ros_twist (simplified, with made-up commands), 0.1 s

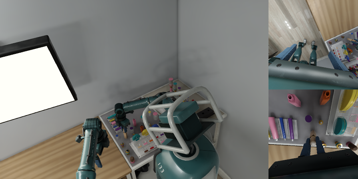R 450 -440 90, 0 0 -100, -84 54 0, 18. L 415 -38 385, 0 0 -100, 0 -100 0, 110. Base. Camera 40 519 1253, 23 -75 -62, -97 -19 -13

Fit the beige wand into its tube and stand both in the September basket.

right_twist: {linear: {x: -0.030, y: 0.019, z: 0.095}, angular: {x: -0.01, y: 0.02, z: 1.82}}
right_gripper: {position: 0.015}
left_twist: {linear: {x: 0.000, y: 0.000, z: 0.000}, angular: {x: 0.00, y: 0.00, z: 0.00}}
left_gripper: {position: 0.110}
cmd_vel: {linear: {x: 0.000, y: 0.000}, angular: {z: 0.00}}
